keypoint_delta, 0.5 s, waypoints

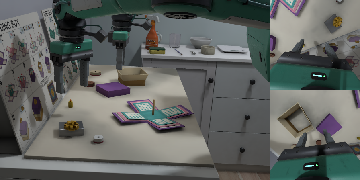R -41 277 1205, -1 100 0, -8 0 -100, 60. L -158 268 888, 0 100 0, -60 0 -80, 77. Camera 1213, 1 30 96, 100 -4 0

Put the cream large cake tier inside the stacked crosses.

R396517663523500496478500506 L500500500500500500500500500
